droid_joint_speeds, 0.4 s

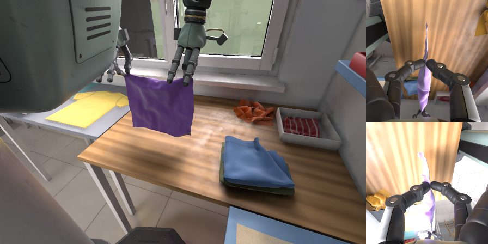R joints 112 59 -112 137 -73 12 4, 353 -224 293, -9 13 -99, -95 27 13, 0, tips 0 -3 141, 23 103 129, 0 13 144, -23 102 129. L joints 105 18 -104 115 -70 10 -10, 420 7 292, -3 -10 -99, 96 -30 0, 0, tips 0 8 143, 23 -102 129, 0 -10 144, -23 -103 129. Torso joints 830. Base. Camera -160 -244 482, 81 8 -58, 6 -100 -5

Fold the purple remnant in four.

[0.00, -0.01, 0.00, 0.00, 0.00, 0.00, 0.00, 1.00, 0.000, 0.000, 0.000, 0.000, 0.000, 0.000, 0.000, 0.000, 0.000, 0.000, 0.000, 0.000, 0.00, 0.00, 0.00, 0.00, 0.00, 0.00, 0.00, 1.00, 0.000, 0.000, 0.000, 0.000, 0.000, 0.000, 0.000, 0.000, 0.000, 0.000, 0.000, 0.000, 0.000, 0.000, 0.000, 0.000]
